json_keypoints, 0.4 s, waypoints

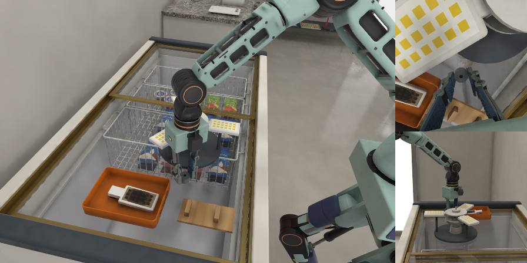R 569 44 26, 0 0 -100, -71 -70 0, 31. Base. Camera 463 568 605, 12 -78 -62, -98 -19 6
{"arm": {"points": [568.6, 44.4, 145.6, 586.6, 62.4, 25.6, 550.5, 26.5, 25.6]}, "base": [0.0, 0.0, 0.000]}

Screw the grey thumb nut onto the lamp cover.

{"arm": {"points": [567.8, 35.5, 268.7, 582.5, 50.8, 148.8, 554.5, 20.5, 148.6]}, "base": [-0.1, 0.1, 0.000]}
